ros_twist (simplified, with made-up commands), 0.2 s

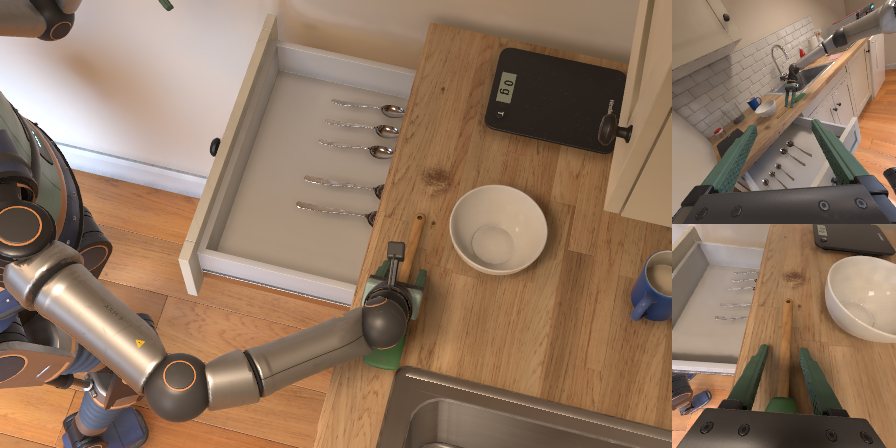R 541 -441 166, 50 48 -72, 70 -72 1, 46. L 449 57 384, 14 -97 -21, -93 -5 -37, 80. Camera 82 -1012 1740, 23 39 -89, 86 -50 0

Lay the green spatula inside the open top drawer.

right_twist: {linear: {x: 0.001, y: 0.000, z: -0.002}, angular: {x: 0.00, y: 0.00, z: 0.00}}
right_gripper: {position: 0.006}
left_twist: {linear: {x: 0.000, y: 0.000, z: 0.000}, angular: {x: 0.00, y: 0.00, z: 0.00}}
left_gripper: {position: 0.080}
